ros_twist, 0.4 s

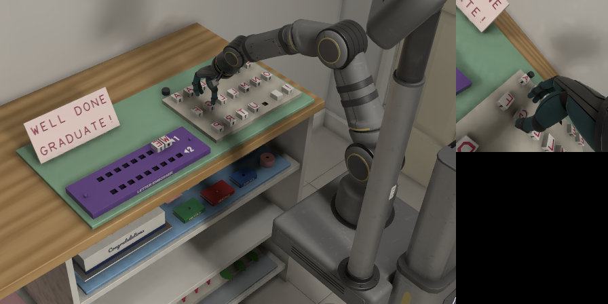R 584 43 73, 0 0 -100, 100 4 0, 43, tips 13 11 105, 18 67 106, 3 67 105. Base. Camera -519 987 1146, 55 -51 -66, -66 -75 3

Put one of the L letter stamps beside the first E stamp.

twist: {linear: {x: 0.002, y: -0.090, z: -0.025}, angular: {x: 0.00, y: 0.00, z: 0.00}}
gripper: {position: 0.043}
thumb: {thumb_x: 0.000, thumb_y: 0.000, thumb_z: 0.000}
index: {index_x: 0.000, index_y: 0.000, index_z: 0.000}
middle: {middle_x: 0.000, middle_y: 0.000, middle_z: 0.000}
cmd_vel: {linear: {x: 0.000, y: 0.000}, angular: {z: 0.000}}
